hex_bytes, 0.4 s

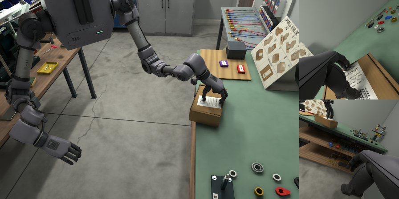R -381 787 544, 16 96 21, 94 -8 -33, 46, tips 15 17 124, 23 77 126, 5 78 125, -14 78 121, -34 78 110. L 277 730 785, 4 100 -1, -96 4 28, 64, tips 15 -4 125, 24 -83 125, 5 -83 125, -11 -40 66, -27 -37 59. Base. Camera 1660, -4 67 74, 100 5 0

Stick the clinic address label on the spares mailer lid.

8008008008008008008678008008008008008008008008008008008008008008007FF7BE8038028037C26CD8087D07F88008008008007F3806800800800800800800800800800
